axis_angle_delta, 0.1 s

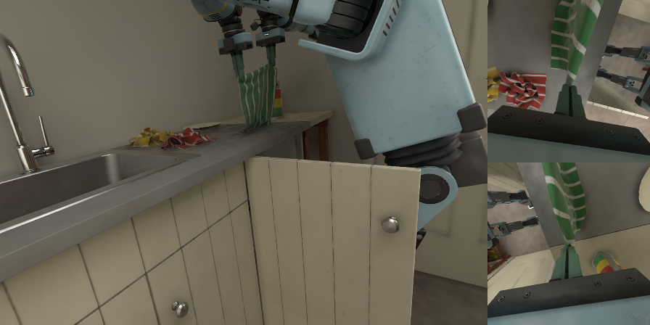R 420 -173 1166, 1 2 -100, 100 -3 1, 3. L 428 61 1126, 0 -9 -100, -100 2 0, 3. Base. Camera -90 838 1064, 56 -79 -26, -83 -55 -12

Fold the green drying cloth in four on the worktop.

right position: -0.1 0.1 0.0; gripper: 0.0
left position: -0.1 0.1 -0.1; rotation: 1.00 -0.09 0.02 0.1; gripper: 0.5
base: 0.0 0.0 0.0
